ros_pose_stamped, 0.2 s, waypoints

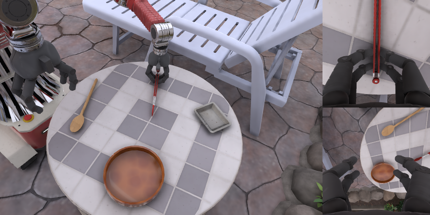R 569 -67 664, 0 0 -100, 0 100 0, 81, tips 18 -49 147, 18 49 146, -18 49 146, -18 -49 146. L 583 399 384, 4 -7 -100, -86 -51 0, 7, tips 18 12 144, 18 -12 144, -18 -12 144, -18 13 144. Camera 985 -224 1092, -31 55 -78, 81 58 8
right_pose: {position: {x: 0.5695, y: -0.0674, z: 0.6642}, orientation: {x: -0.001, y: -1.000, z: 0.000, w: 0.002}}
right_gripper: {position: 0.0815}
right_thumb: {thumb_x: 0.0184, thumb_y: -0.0488, thumb_z: 0.1466}
right_index: {index_x: 0.0184, index_y: 0.0487, index_z: 0.1462}
right_middle: {middle_x: -0.0184, middle_y: 0.0487, middle_z: 0.1462}
right_ring: {ring_x: -0.0184, ring_y: -0.0487, ring_z: 0.1462}
left_pose: {position: {x: 0.5831, y: 0.3986, z: 0.3843}, orientation: {x: 0.870, y: -0.492, z: 0.034, w: 0.021}}
left_gripper: {position: 0.0074}
left_thumb: {thumb_x: 0.0184, thumb_y: 0.0118, thumb_z: 0.1438}
left_index: {index_x: 0.0184, index_y: -0.0115, index_z: 0.1435}
left_middle: {middle_x: -0.0184, middle_y: -0.0117, middle_z: 0.1442}
left_ring: {ring_x: -0.0184, ring_y: 0.0125, ring_z: 0.1445}

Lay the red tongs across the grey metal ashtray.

right_pose: {position: {x: 0.5699, y: -0.0670, z: 0.6642}, orientation: {x: -0.001, y: -1.000, z: 0.000, w: 0.001}}
right_gripper: {position: 0.0816}
right_thumb: {thumb_x: 0.0184, thumb_y: -0.0486, thumb_z: 0.1466}
right_index: {index_x: 0.0184, index_y: 0.0488, index_z: 0.1461}
right_middle: {middle_x: -0.0184, middle_y: 0.0488, middle_z: 0.1461}
right_ring: {ring_x: -0.0184, ring_y: -0.0488, ring_z: 0.1461}
left_pose: {position: {x: 0.5831, y: 0.3984, z: 0.4251}, orientation: {x: 0.871, y: -0.488, z: 0.039, w: 0.023}}
left_gripper: {position: 0.0000}
left_thumb: {thumb_x: 0.0184, thumb_y: -0.0029, thumb_z: 0.1371}
left_index: {index_x: 0.0184, index_y: 0.0092, index_z: 0.1338}
left_middle: {middle_x: -0.0184, middle_y: 0.0160, middle_z: 0.1295}
left_ring: {ring_x: -0.0184, ring_y: -0.0164, ring_z: 0.1286}
